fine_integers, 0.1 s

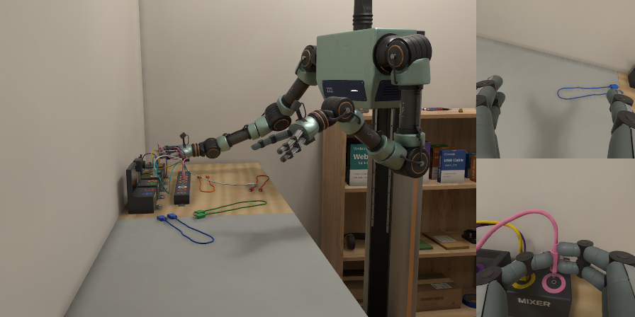R 595 -655 898, 96 -25 -8, -24 -96 12, 3, tips 0 -11 129, 12 9 130, -12 9 131. L 532 235 1035, 91 0 -41, 0 -100 0, 126, tips 0 75 145, 12 -74 147, -12 -74 147. Base. Camera 1121 1326 1228, -41 -90 -17, -91 42 -1
59462,-65508,89763,21371,-1473,19428,311,0,-1131,12897,1152,919,13040,-1151,862,13055,53202,23507,103500,26404,28,17011,12610,0,7513,14545,1152,-7406,14654,-1152,-7406,14654,0,0,0

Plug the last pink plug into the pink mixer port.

59467,-65537,89675,21371,-1476,19429,0,0,852,11391,1152,-744,11963,-1151,-905,11957,53216,23510,103489,26397,32,17015,12610,0,7515,14544,1151,-7410,14652,-1151,-7410,14652,6,6,-2
